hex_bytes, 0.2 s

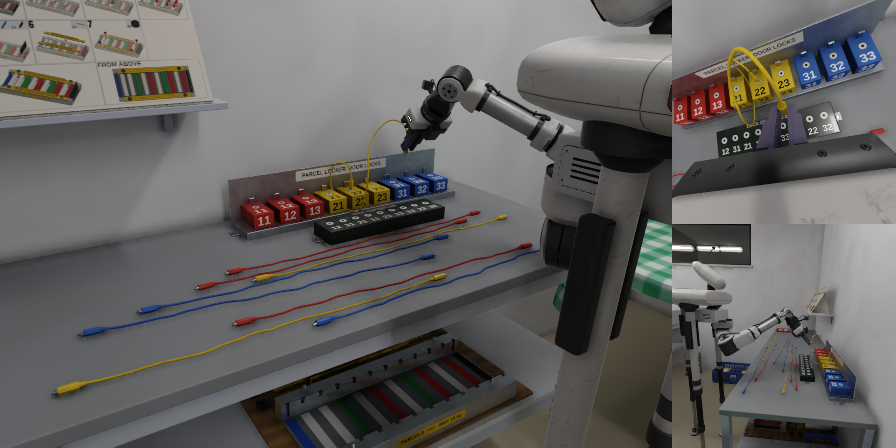R 186 304 1345, -35 75 56, 88 7 46, 11. Base. Camera 511, 0 36 93, 100 0 0

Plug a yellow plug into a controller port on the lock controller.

6C7935940809890761FFC800800800
